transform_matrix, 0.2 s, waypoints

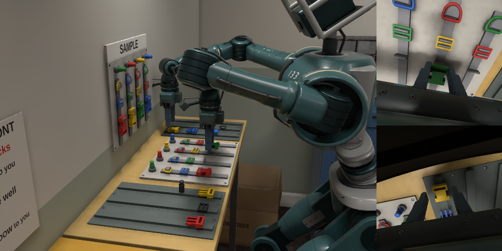R 551 -230 48, 0 0 -100, 1 -100 0, 48. L 365 -40 40, 0 0 -100, 1 -100 0, 33. Base. Camera 170 1119 503, 21 -92 -32, -98 -22 -1
right matrix: 1.000 0.012 -0.004 0.551 0.012 -1.000 0.000 -0.230 -0.004 0.000 -1.000 0.048; gripper: 0.048
left matrix: 1.000 0.008 -0.003 0.365 0.008 -1.000 -0.004 -0.040 -0.003 0.004 -1.000 0.040; gripper: 0.033
base: 0.000 0.000 0.000

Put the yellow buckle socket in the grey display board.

right matrix: 1.000 0.011 -0.004 0.552 0.011 -1.000 0.000 -0.231 -0.004 0.000 -1.000 0.027
left matrix: 1.000 0.007 -0.003 0.365 0.007 -1.000 -0.004 -0.040 -0.003 0.004 -1.000 0.034; gripper: 0.022
